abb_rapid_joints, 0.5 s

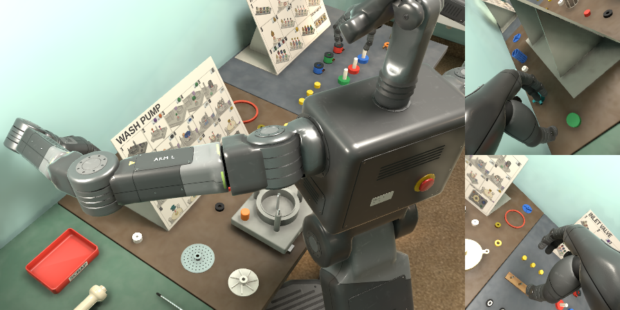R joints 77 69 -62 116 89 -69 6, 426 -248 1141, -1 0 -100, 76 65 -1, 62, tips 15 8 124, 24 85 125, 6 85 125, -9 40 66, -21 39 59. L joints 63 72 -76 52 129 -77 -96, 417 548 953, 0 0 -100, -39 92 0, 52, tips 15 -13 124, 24 -80 125, 6 -80 125, -10 -40 66, -21 -39 60. Torso joints 391. Base. Camera -524 547 1927, 63 -28 -72, -40 -92 1
T_ROB_R: MoveAbsJ [77.1,69.5,-62.3,116.3,89.3,-69.4,6.1], vmax, fine, tool0;
T_ROB_R: g_MoveTo 62.3;
T_ROB_R: Set_thumb [15.0,8.0,124.2];
T_ROB_R: Set_index [23.8,85.5,125.3];
T_ROB_R: Set_middle [6.0,85.1,125.2];
T_ROB_R: Set_ring [-9.5,40.2,65.9];
T_ROB_R: Set_little [-21.0,39.0,59.3];
T_ROB_L: MoveAbsJ [63.3,71.6,-75.9,52.3,128.5,-77.1,-96.4], vmax, fine, tool0;
T_ROB_L: g_MoveTo 51.9;
T_ROB_L: Set_thumb [15.0,-13.3,124.3];
T_ROB_L: Set_index [23.6,-80.1,125.1];
T_ROB_L: Set_middle [6.4,-80.2,125.5];
T_ROB_L: Set_ring [-9.9,-39.8,65.7];
T_ROB_L: Set_little [-21.5,-39.2,59.8];
Set_torso [391.4];
Set_base [0.0,0.0,0.0];

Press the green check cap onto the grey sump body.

T_ROB_R: g_MoveTo 62.2;
T_ROB_R: Set_thumb [15.0,8.3,124.2];
T_ROB_R: Set_index [23.8,85.2,125.3];
T_ROB_R: Set_middle [6.0,85.1,125.1];
T_ROB_R: Set_little [-20.8,38.9,59.3];
T_ROB_L: MoveAbsJ [54.1,63.5,-74.0,40.4,131.6,-73.6,-106.1], vmax, fine, tool0;
T_ROB_L: g_MoveTo 51.8;
T_ROB_L: Set_thumb [15.0,-12.8,124.2];
T_ROB_L: Set_index [23.6,-80.7,125.1];
T_ROB_L: Set_middle [6.3,-79.8,125.4];
T_ROB_L: Set_ring [-9.9,-39.8,65.8];
T_ROB_L: Set_little [-21.2,-39.2,59.8];
